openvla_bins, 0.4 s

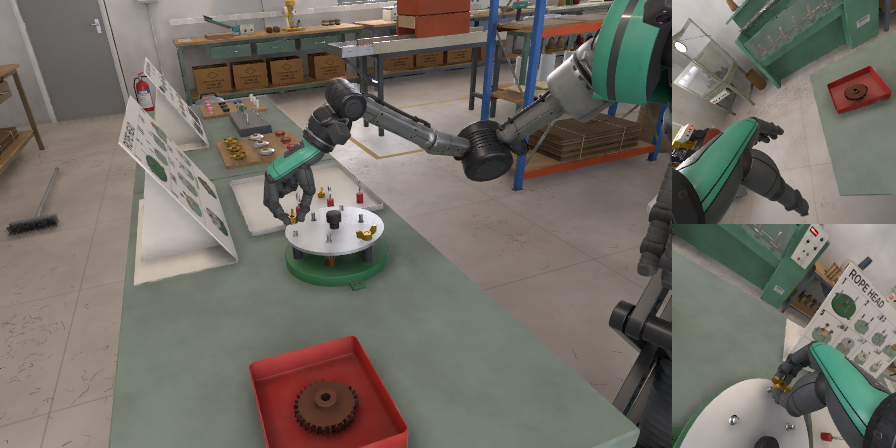R -78 -15 834, 5 89 46, -100 8 -4, 9, tips 15 34 124, 24 56 125, 6 59 125, -10 43 56, -22 42 51. L 290 12 388, 6 89 46, 77 -33 54, 96, tips 15 12 123, 21 -106 124, 4 -106 125, -13 -107 122, -28 -104 102. Camera 468, -6 -89 -46

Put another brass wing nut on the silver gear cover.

129 136 129 129 127 130 0 127 129 128 128 128 128 128 127 128 128 128 128 128 128 128 128 128 128 128 128 128 255 128 128 128 128 128 128 128 128 128 128 128 128 128 128 128
